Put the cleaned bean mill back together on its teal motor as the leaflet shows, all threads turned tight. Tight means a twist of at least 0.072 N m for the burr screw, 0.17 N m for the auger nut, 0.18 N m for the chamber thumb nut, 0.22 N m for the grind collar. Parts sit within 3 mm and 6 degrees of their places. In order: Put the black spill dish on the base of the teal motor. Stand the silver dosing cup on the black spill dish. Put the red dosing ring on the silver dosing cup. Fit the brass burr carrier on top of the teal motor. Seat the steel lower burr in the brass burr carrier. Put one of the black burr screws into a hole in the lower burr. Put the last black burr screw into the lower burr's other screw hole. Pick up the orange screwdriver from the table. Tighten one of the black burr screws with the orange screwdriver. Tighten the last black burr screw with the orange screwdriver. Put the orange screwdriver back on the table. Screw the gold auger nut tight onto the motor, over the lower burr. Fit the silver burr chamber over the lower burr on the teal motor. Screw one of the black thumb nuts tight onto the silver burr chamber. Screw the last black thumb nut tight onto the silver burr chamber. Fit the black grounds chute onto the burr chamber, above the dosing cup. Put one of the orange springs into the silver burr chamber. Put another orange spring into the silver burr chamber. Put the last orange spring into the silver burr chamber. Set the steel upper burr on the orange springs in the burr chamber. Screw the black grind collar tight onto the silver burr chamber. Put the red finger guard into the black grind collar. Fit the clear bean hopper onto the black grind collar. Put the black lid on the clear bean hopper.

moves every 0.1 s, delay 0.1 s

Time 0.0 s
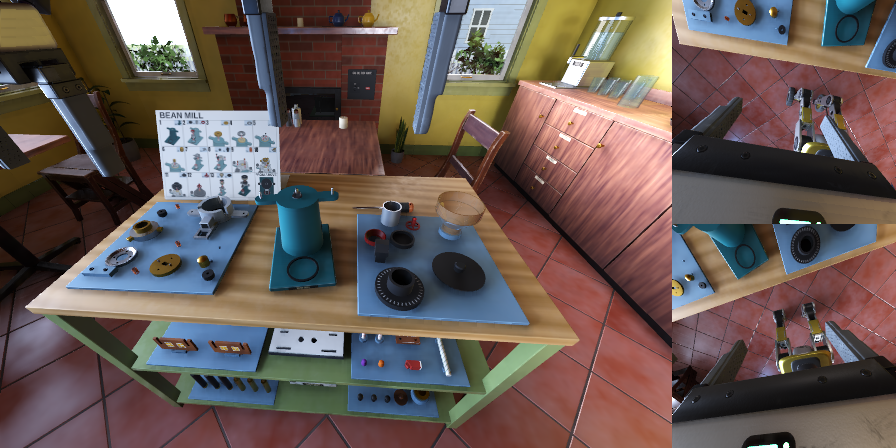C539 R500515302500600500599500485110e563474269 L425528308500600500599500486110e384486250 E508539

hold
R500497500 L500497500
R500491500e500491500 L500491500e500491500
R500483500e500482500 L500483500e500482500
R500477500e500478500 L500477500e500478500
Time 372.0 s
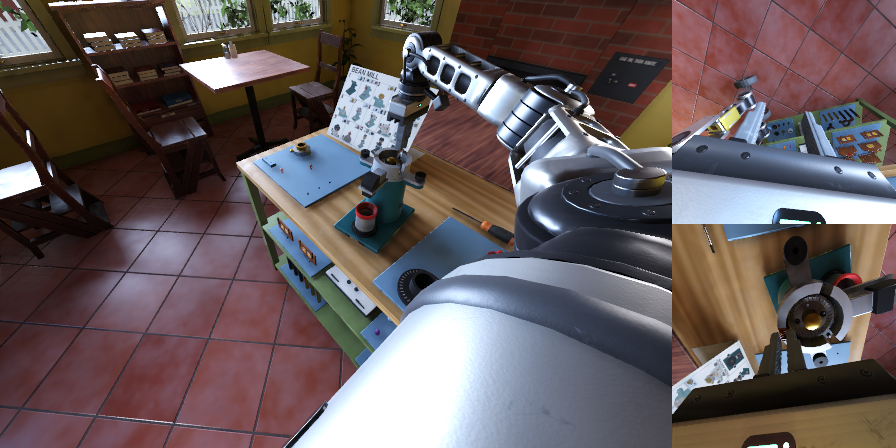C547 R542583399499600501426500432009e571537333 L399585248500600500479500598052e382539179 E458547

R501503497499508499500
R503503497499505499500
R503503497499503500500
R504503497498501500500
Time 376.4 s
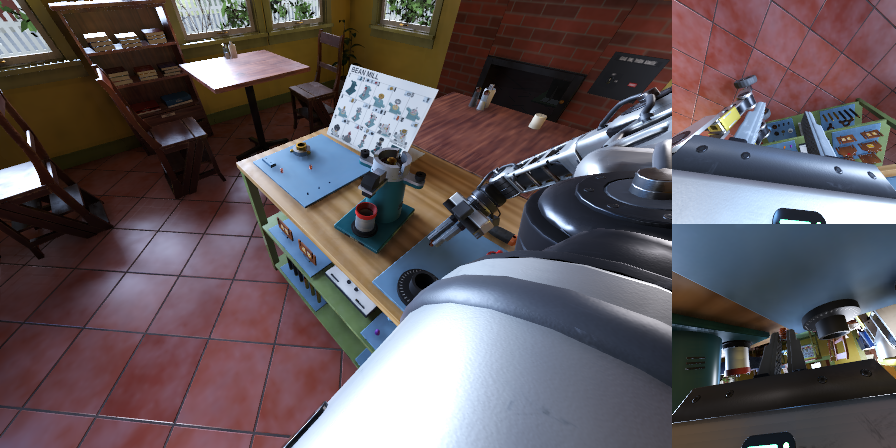C547 R561625348433570475535500406009e591532318 L399585248500600500479500598052e382539179 E458547

R500521500
R500513500e492510505
R500505500500500500514
R501500500500500499500
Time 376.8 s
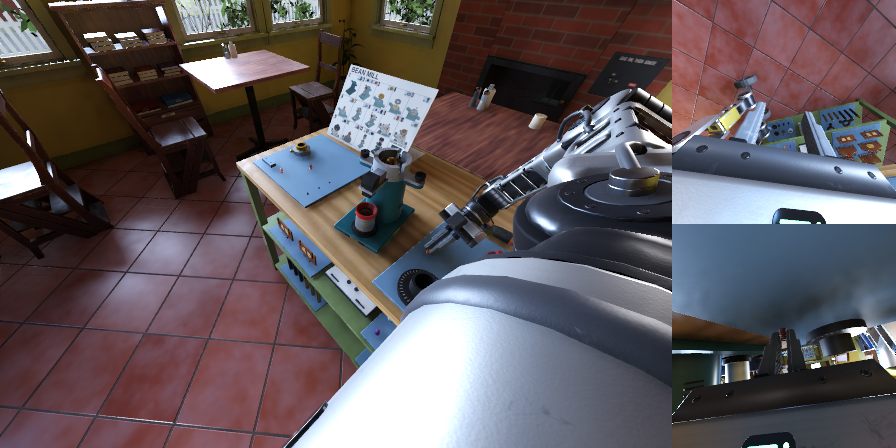C547 R561632348433570475535500406012e587535321 L399585248500600500479500598052e382539178 E458547

hold
hold
hold
R500493500
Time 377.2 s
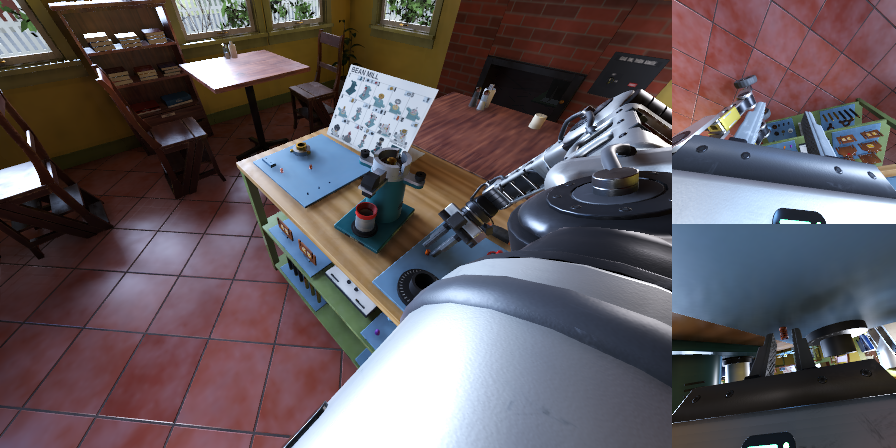C547 R561632348433570475535500406023e588535321 L399585248500600500479500598052e382539179 E458547

R500486499500500499500
R499483499502500494500
R498483498505500487500
R500488499508500478500e520473476 Le500500501
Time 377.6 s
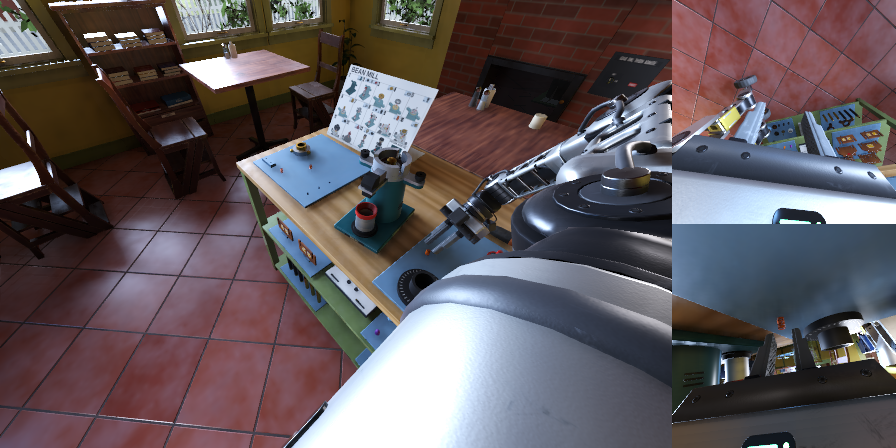C547 R561627348438575476535499406023e595528314 L399585248500600500479500598052e382539178 E458547

R502494501511500471500e509470485
R502496501511500469500e501472495
R500495502511500471500e495476502
R500495502511500472500e491483508
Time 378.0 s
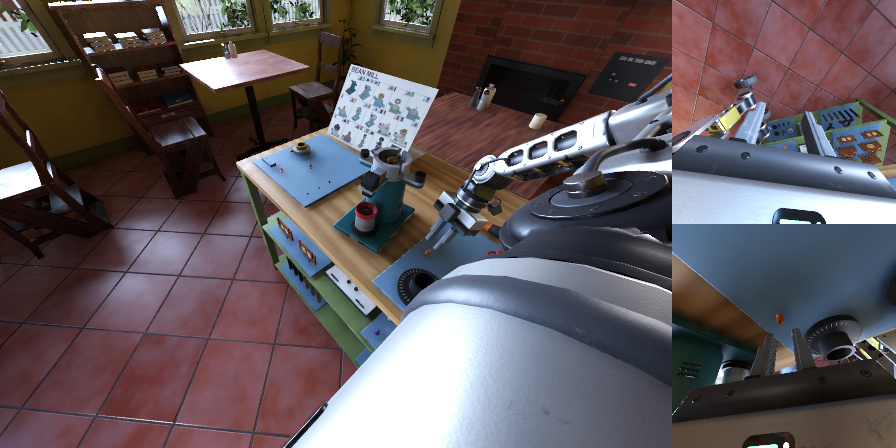C547 R561623348480598492535499406023e597516311 L399585248500600500479500598052e382539179 E458547

R500496502509500478500e491490509
R500497503505500489500
hold
hold
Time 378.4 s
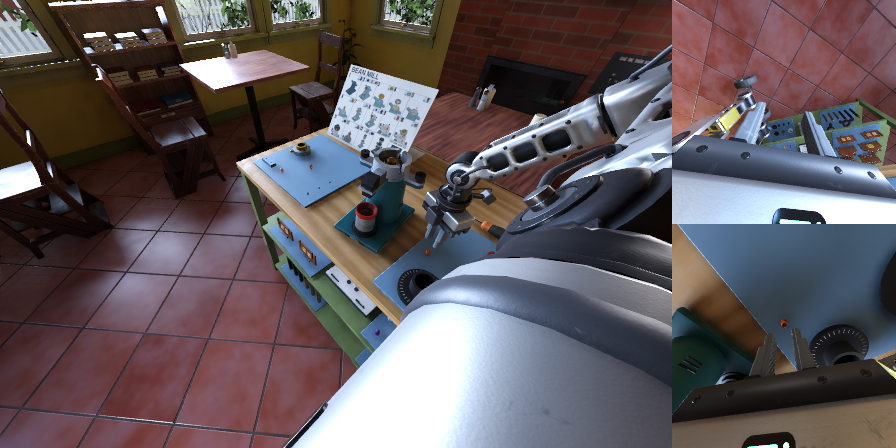C547 R561622349500600500535500406023e594514313 L399585248500600500479500598052e382539179 E458547

hold
R500512499
R500523499
R500525500
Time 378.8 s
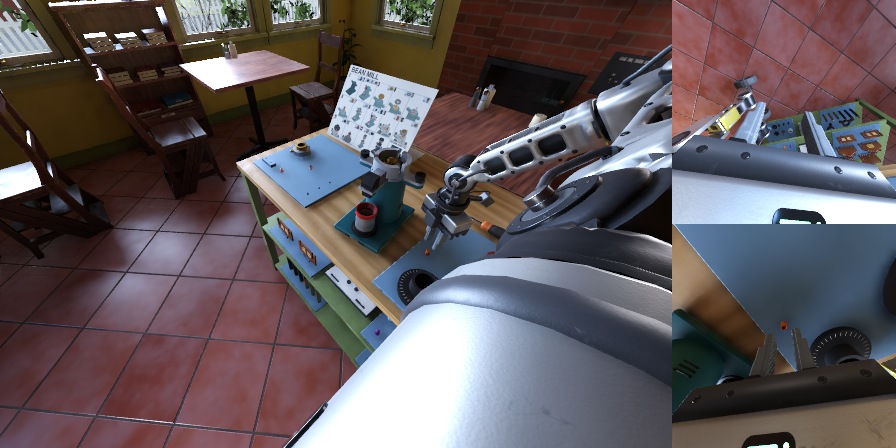C547 R561628348500600499535500406023e594517315 L399585248500600500479500598052e382539178 E458547

R500520500
R500511500
R500503500501500500477
hold
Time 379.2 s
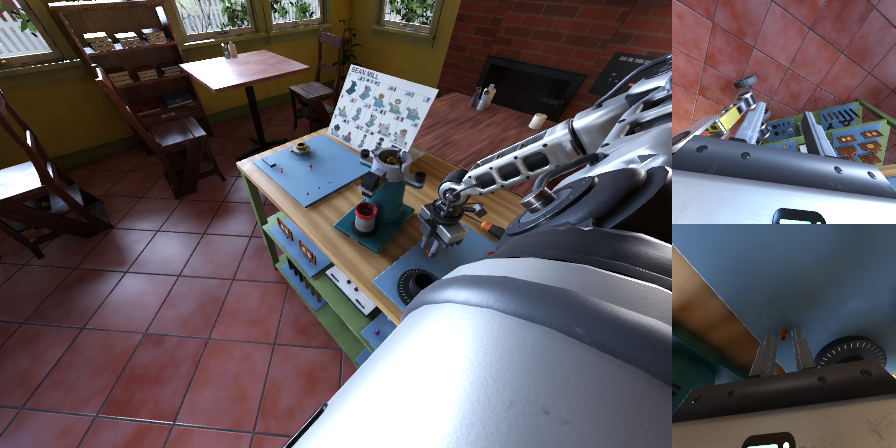C547 R561632348500600500535500406012e593521316 L399585248500600500479500598052e382539178 E458547

R500500500
hold
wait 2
R500493500
R500484501500501500500
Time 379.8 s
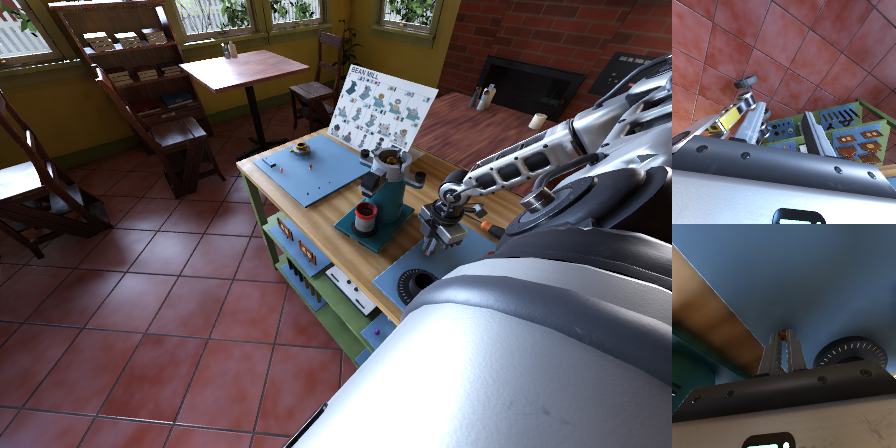C547 R561631348500600500535500406009e593520316 L399585248500600500479500598052e382539178 E458547

R498469505500505500500
R496456509499510500500
R495447513499516500500
R493442518500520500500
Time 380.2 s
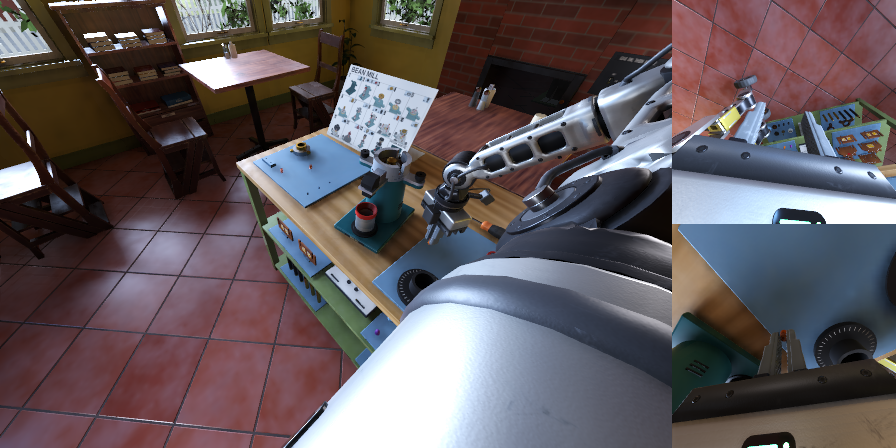C547 R560614352500600500521500402009e595510311 L399585248500600500479500598052e382539179 E458547

R492439520500522500500
R492439521499523500500
R492441523499523500500
R490447527500522500500
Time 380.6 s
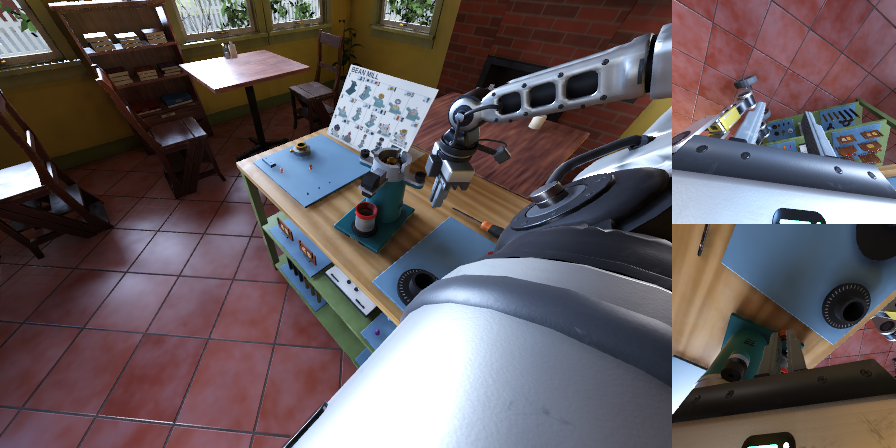C547 R556587361500600500487500401009e595504308 L399585248500600500479500598052e382539179 E458547

R487462535500520500500
R484478541500518500500e489544530
R484489543500517500500
R487498540500516500500e473576534
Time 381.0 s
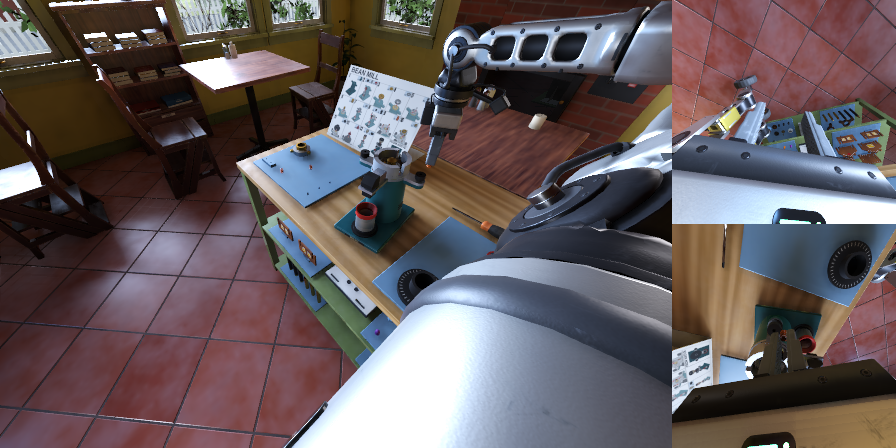C547 R550574376500600500463500407009e591521318 L399585248500600500479500598052e382539179 E458547

R489505536500515499500
R486507535501514499500
R485510534500514499500
R486512533500513499500
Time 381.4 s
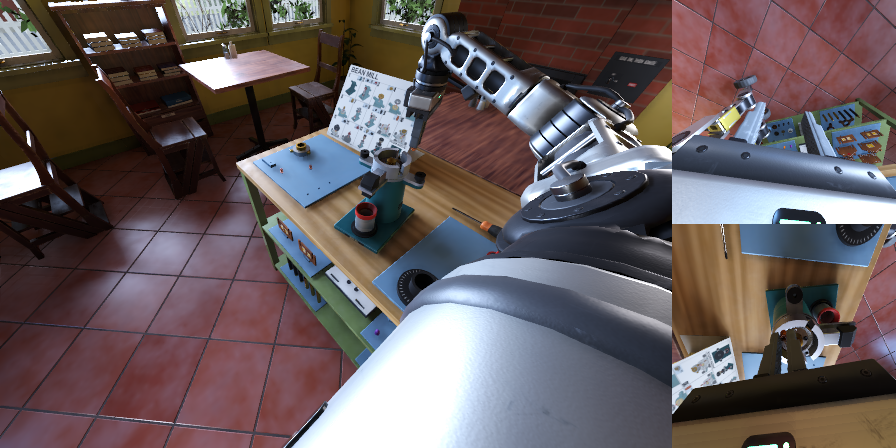C547 R545576393499600499441499419009e574542330 L399585248500600500479500598052e382539179 E458547

R490509522501508499500
hold
hold
hold
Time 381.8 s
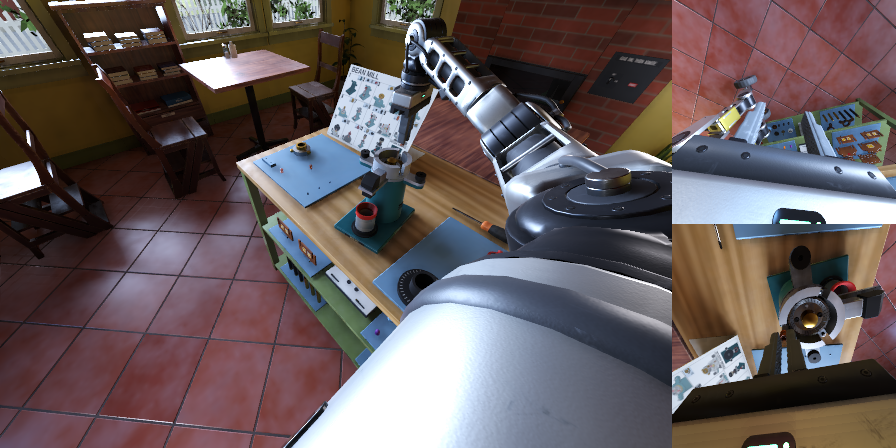C547 R542578398500600500435500424009e567543333 L399585248500600500479500598052e382539179 E458547

hold
hold
R500506500
R500510500
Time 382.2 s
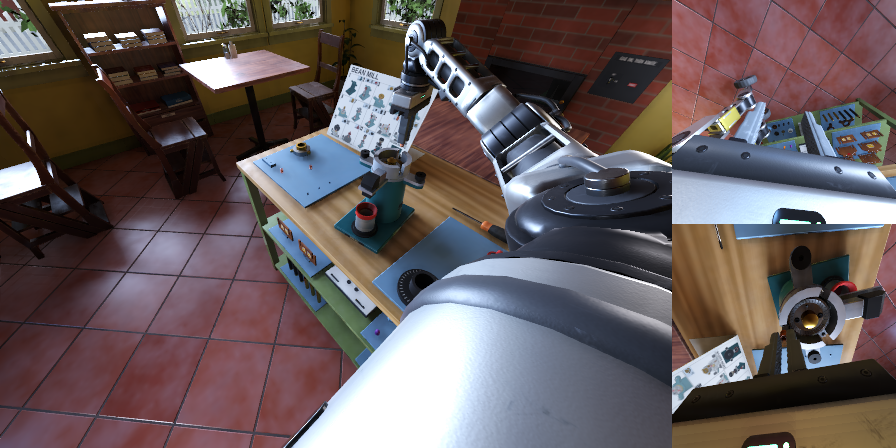C547 R542580398500600500436500424009e567543333 L399585248500600500479500598052e382539179 E458547

R500508500
hold
hold
hold
R500507500
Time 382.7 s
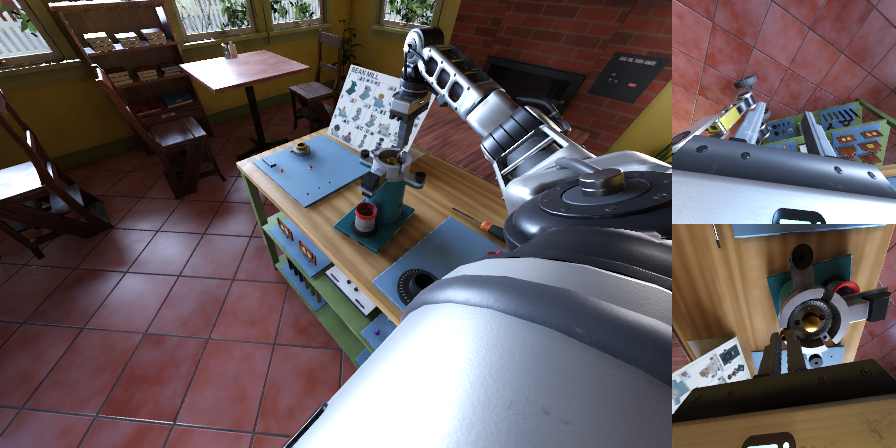C547 R542581398500600500436500424009e568544333 L399585248500600500479500598052e382539179 E458547

R500512500
R500509501
hold
hold
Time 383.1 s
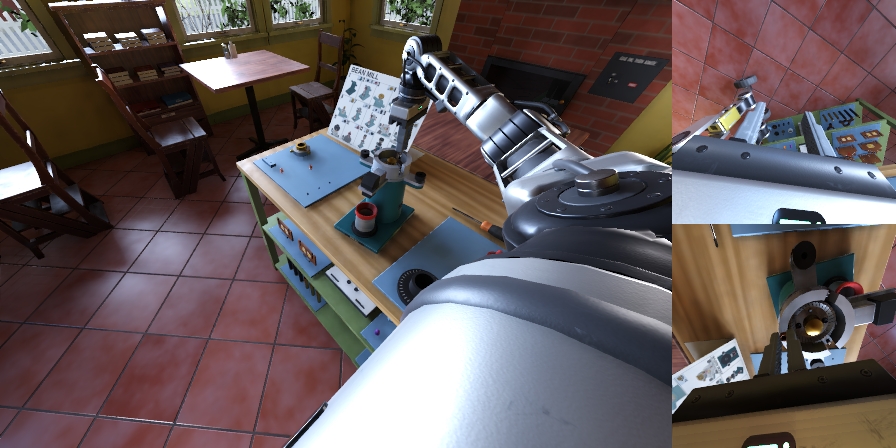C547 R542585399500600500436500424009e568545333 L399585248500600500479500598052e382539179 E458547

hold
R500500499
hold
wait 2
R500500500499500500510
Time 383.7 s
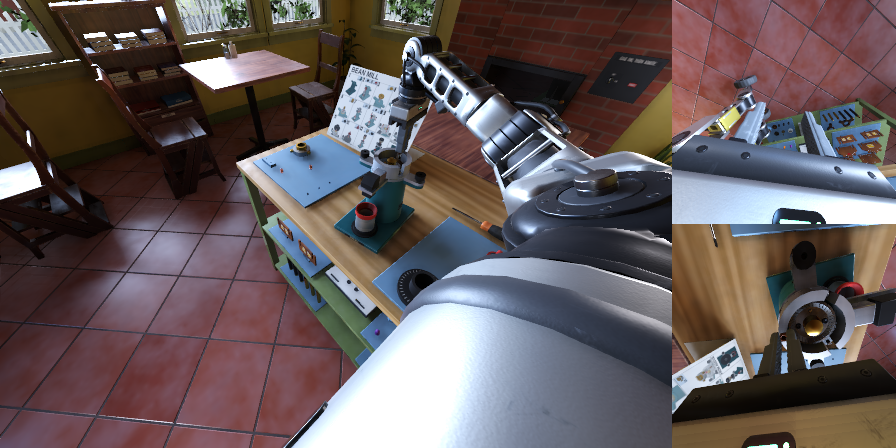C547 R542585398500600500436500424009e568545333 L399585248500600500479500598052e382539179 E458547

R500500500500500500507
R500500500500500500500
R500500500
hold
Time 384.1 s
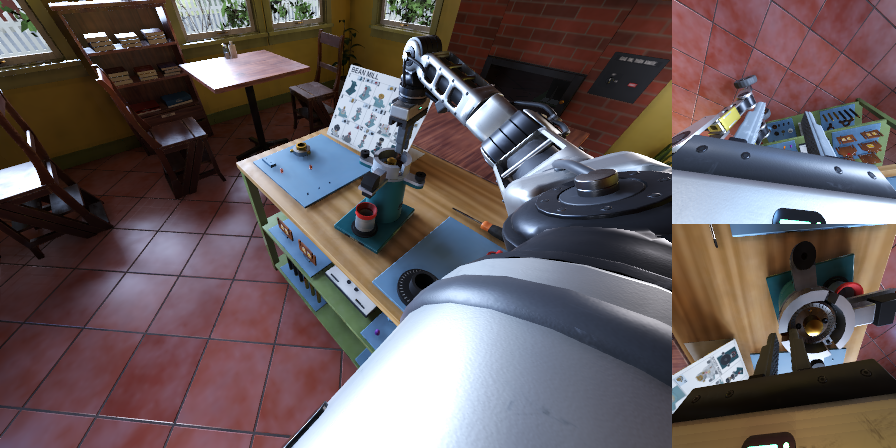C547 R542585398500600500436500424016e568545333 L399585248500600500479500598052e382539179 E458547

hold
R500493500
R499486499500498500500
R495483493500490500500
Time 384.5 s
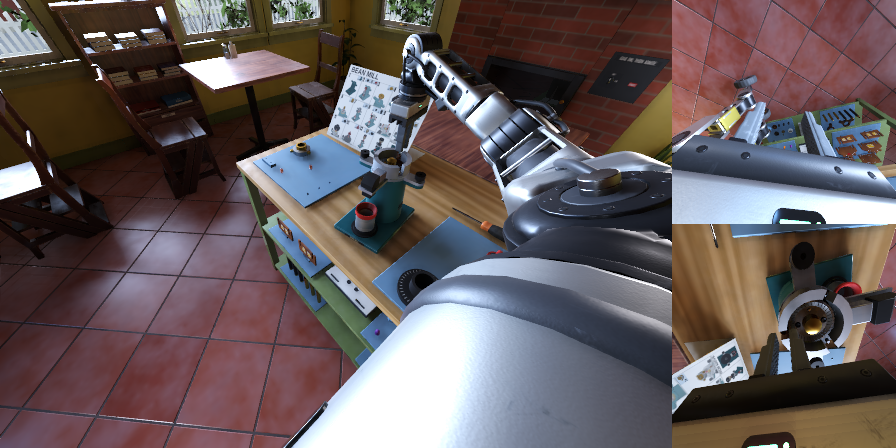C547 R542582398500600500436500423016e567544333 L399585248500600500479500598052e382539178 E458547

R490485486500480500507
R484492478500467500500
R479499471500458500500e518494492
R479503471500458500500
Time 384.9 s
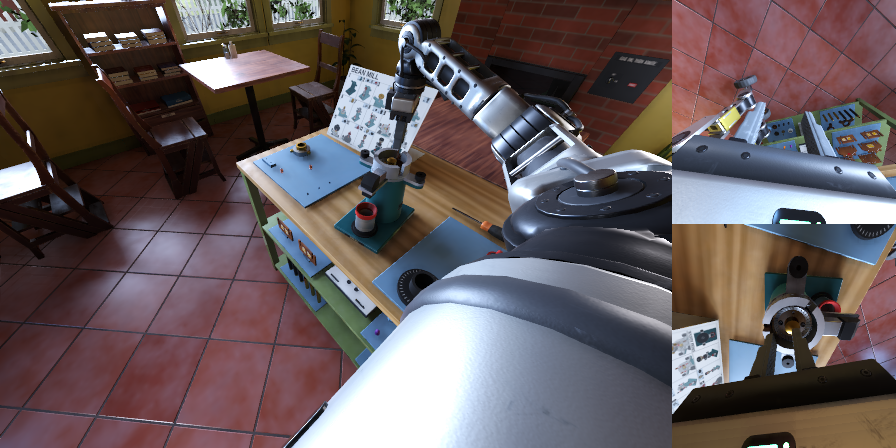C547 R535578389500600501477501403023e573542331 L399585248500600500479500598052e382539178 E458547

R483503476499465500500
R490502486499480500500
hold
hold
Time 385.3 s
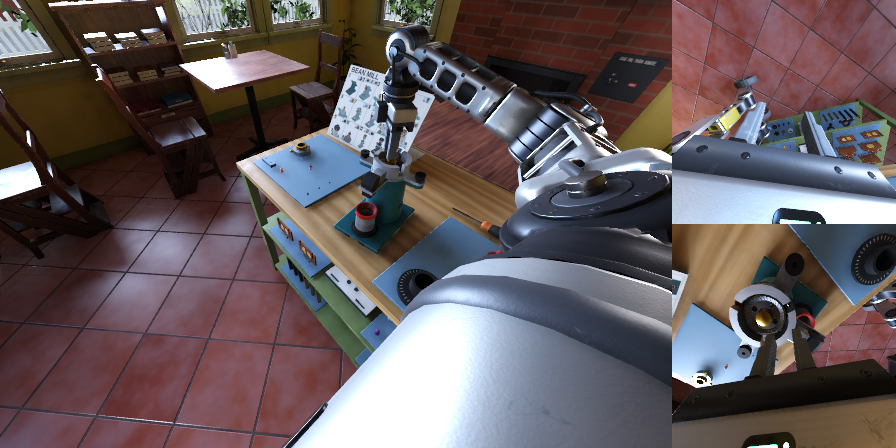C547 R531579383501600500510500401023e576541329 L399585248500600500479500598052e382539179 E458547

hold
B501500500
B506500500
B514500500
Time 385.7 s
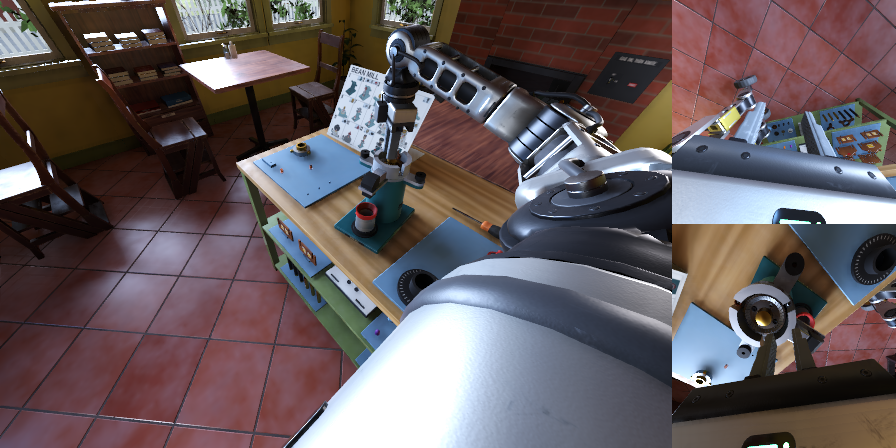C547 R530579383500600500510500401023e576541329 L399585248500600500479500598052e382539178 E458547

B525500499
B535500499
B544500499
B551500499
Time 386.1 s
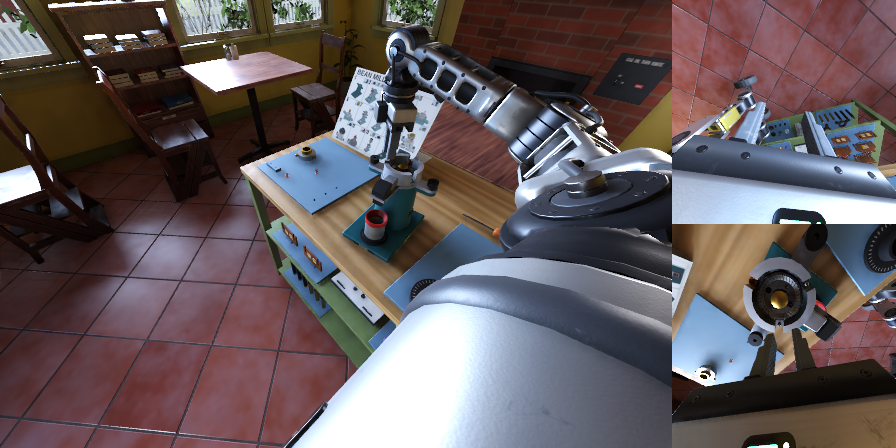C547 R530579383500600500510500401023e576541330 L399585248500600500479500598052e382539179 E458547

B558500498
B562500498
B565500498
R500500500500499500500 B567500498
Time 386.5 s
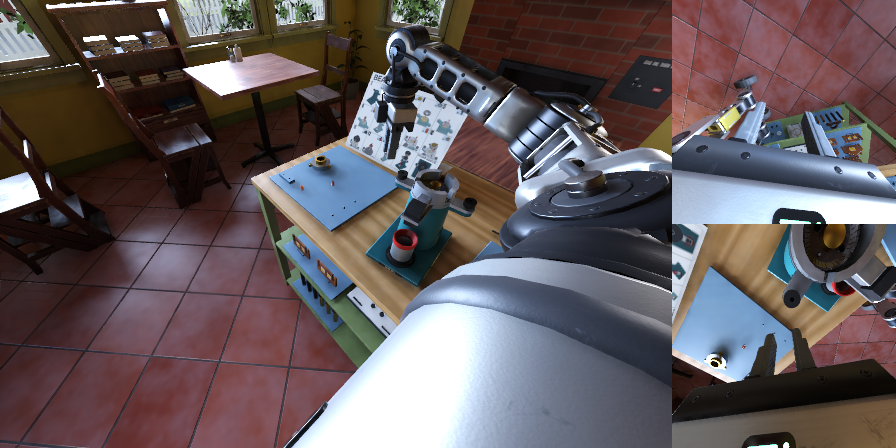C547 R531579383500600500510500401023e578541327 L399585248500600500479500598052e385539176 E458547

R500500500 B567500498
B565500498
B562500499
B557500499
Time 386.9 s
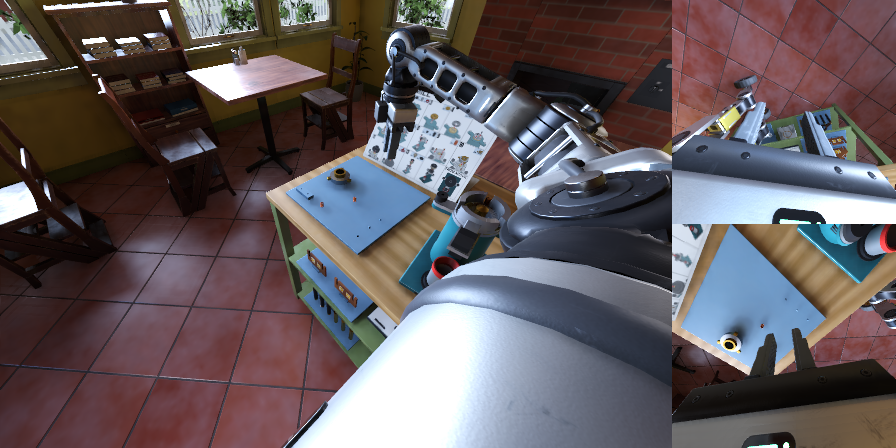C547 R531579383500600500511500401023e578541327 L399585248500600500479500598052e384539176 E458547

B550500499
B542500498
B534499499
B525500499
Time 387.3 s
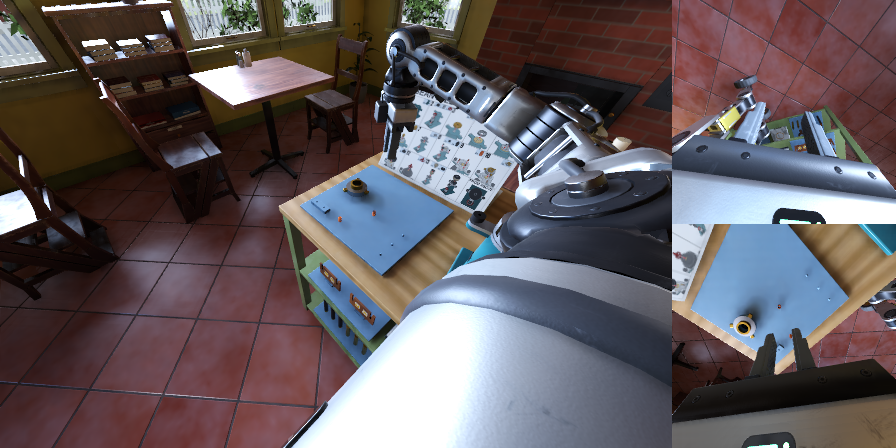C547 R531579383500600500511500401023e577541328 L399585248500600500479500598052e383539177 E458547

B514500500
hold
hold
hold
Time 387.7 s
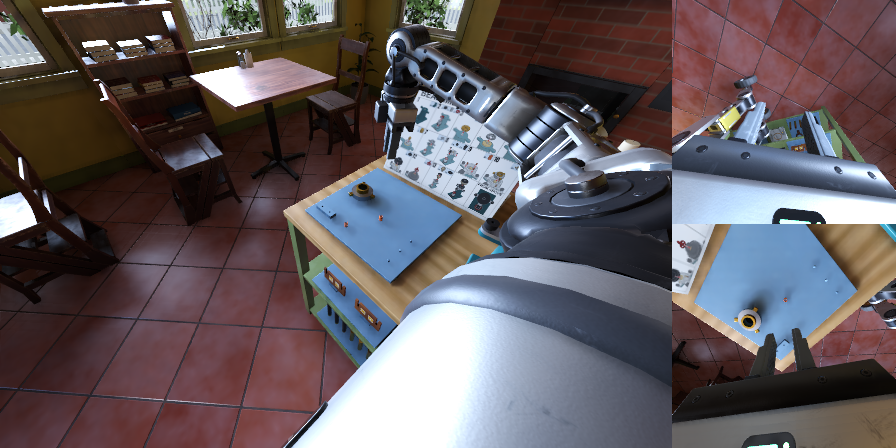C547 R531579383500600500511500401023e576541329 L399585248500600500479500598052e382539179 E458547

hold
hold
hold
R501517499
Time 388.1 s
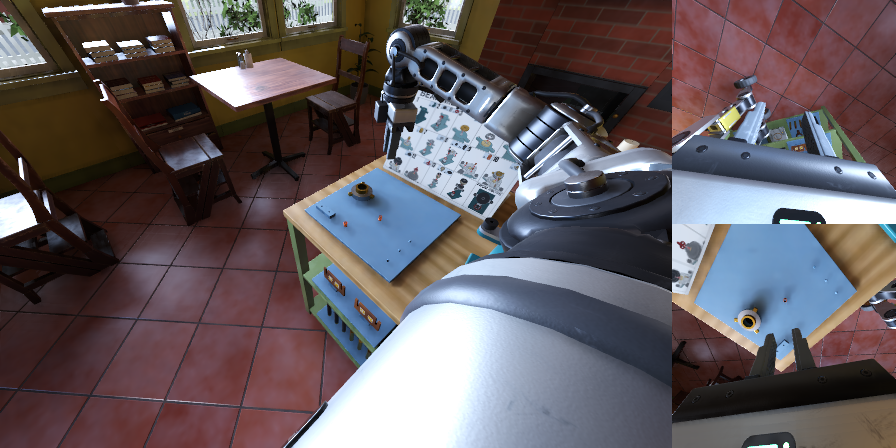C547 R531579383500600500511500401023e576541329 L399585248500600500479500598052e382539179 E458547

R501535499
R502549499
R502557499
R502561499
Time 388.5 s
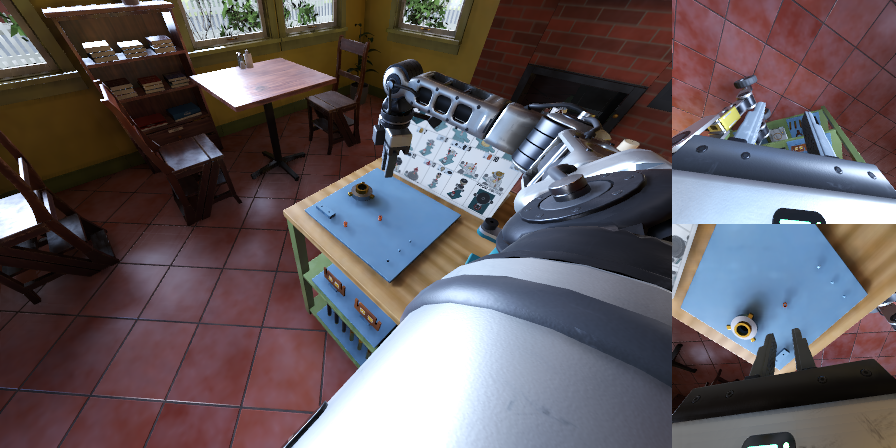C547 R531599382500600500511500401023e577545327 L399585248500600500479500598052e382539179 E458547

R502559499
R502549498
R502537498
R501520500
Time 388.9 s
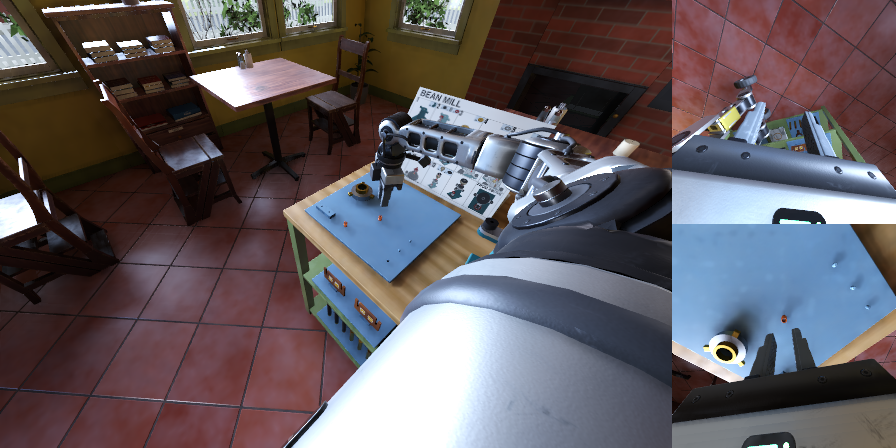C547 R532620382500600500511500401023e576552326 L399585248500600500479500598052e382539178 E458547

hold
R500500500
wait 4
R501499500
hold
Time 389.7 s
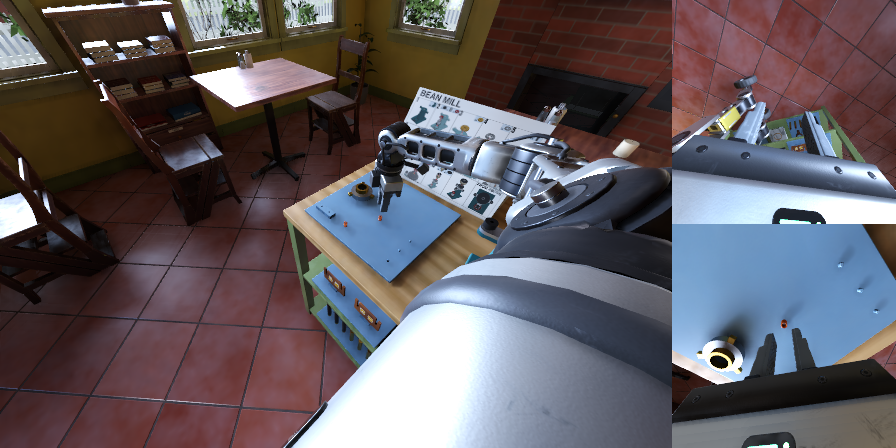C547 R532622382500600500511500401023e576553326 L399585248500600500479500598052e382539179 E458547

hold
hold
R500512500
R499524500
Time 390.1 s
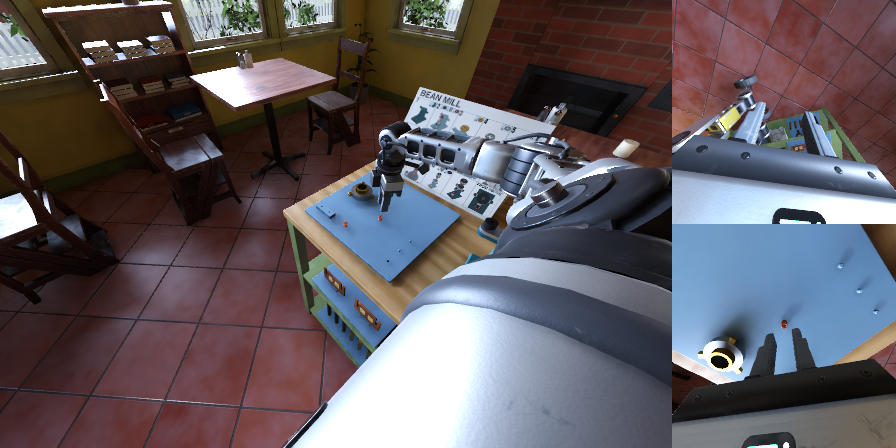C547 R532624382500600500511500401023e575553326 L399585248500600500479500598052e382539179 E458547

R499526499
R500520500
R501511500
R500504500500500500477
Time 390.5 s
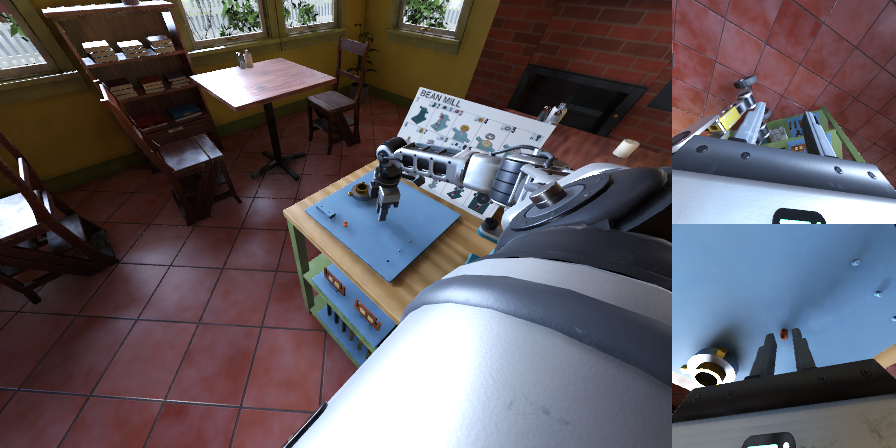C547 R532632382500600500511500401023e573557325 L399585248500600500479500598052e382539179 E458547

hold
hold
hold
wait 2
R500493500
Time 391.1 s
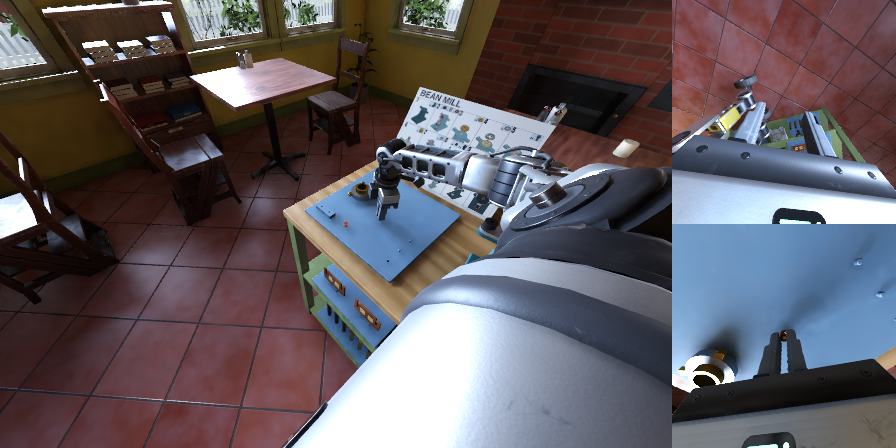C547 R532633382500600500511500401009e573557325 L399585248500600500479500598052e382539179 E458547

R500484500500499500500
R497472504500492500500
R491462509500482500500
R486453515500471500500
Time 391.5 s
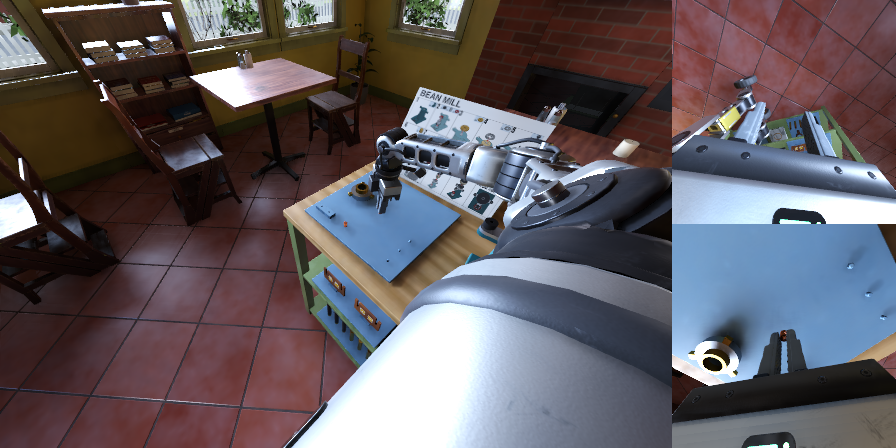C547 R530618384500600500530500405009e573553327 L399585248500600500479500598052e382539179 E458547

R483449518500462500500
R481448520500458500500
R481449521500457500500
R481449521500458500500
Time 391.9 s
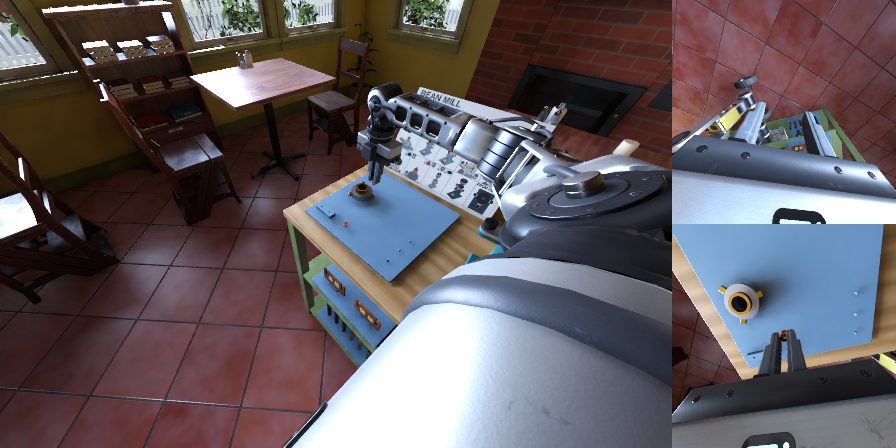C547 R523598392500600500575500434009e565548333 L399585248500600500479500598052e382539179 E458547

R482450520500459500500
R484458516500465500500
R488468512500474499500
R494483507500485499500
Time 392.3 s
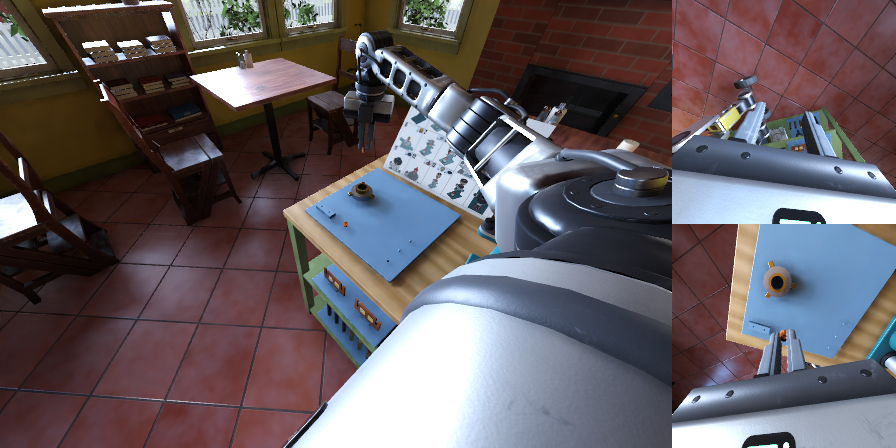C547 R516580399500600500598500480009e552541339 L399585248500600500479500598052e382539179 E458547

R498494503
R500500501
hold
hold
hold
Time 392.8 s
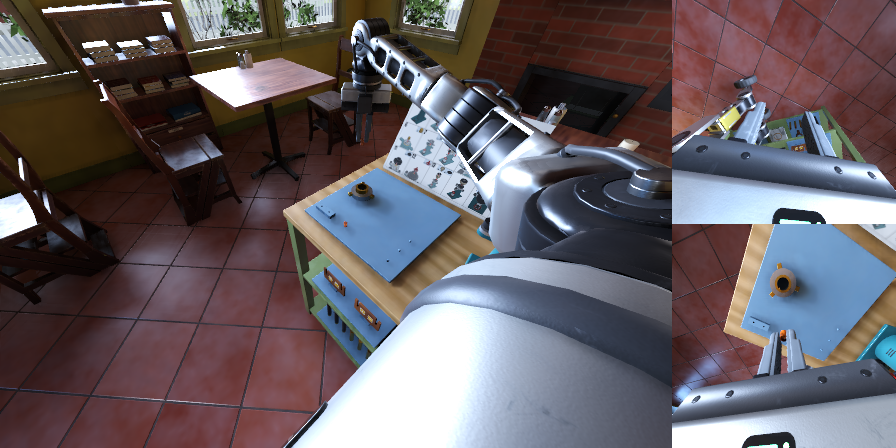C547 R515578400500600500599500485009e551540339 L399585248500600500479500598052e382539179 E458547

B497500500
B491500500
B482500500
B472500500
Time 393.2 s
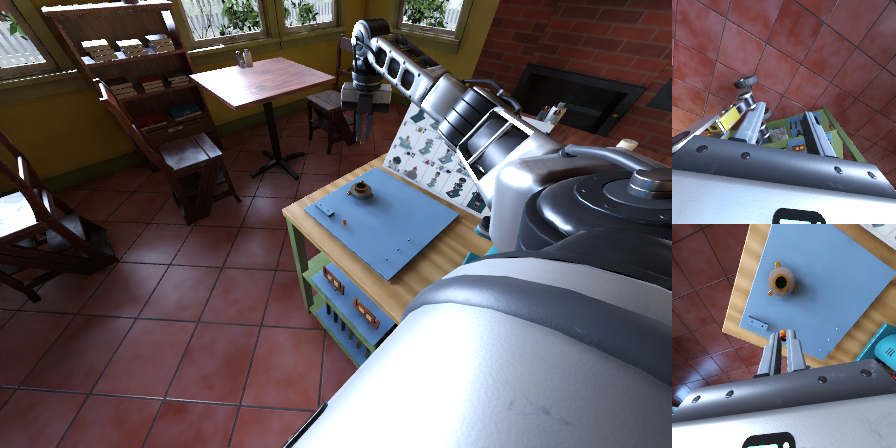C547 R516579400501600499599499484009e550540340 L399585248500600500479500598052e381539179 E458547

B462500501
R501499499 B454500501
B448500500
B443500500
